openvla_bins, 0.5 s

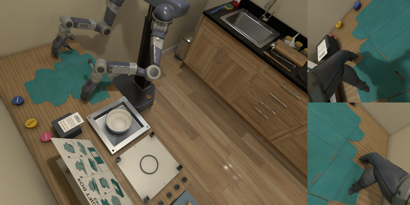R -651 -360 1285, -4 44 90, -80 53 -29, 96, tips 15 -12 123, 21 106 124, 4 106 125, -13 107 122, -28 104 102. L -405 -64 1154, -4 44 90, 80 -53 29, 96, tips 15 12 123, 21 -106 124, 4 -106 125, -13 -107 122, -28 -104 102. Base. Camera 1814, 21 -54 -82

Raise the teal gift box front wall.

137 130 149 128 128 128 255 128 128 128 128 128 128 128 128 128 128 128 128 128 128 128 138 129 149 128 128 128 255 128 128 128 128 128 128 128 128 128 128 128 128 128 128 128 128 128 128
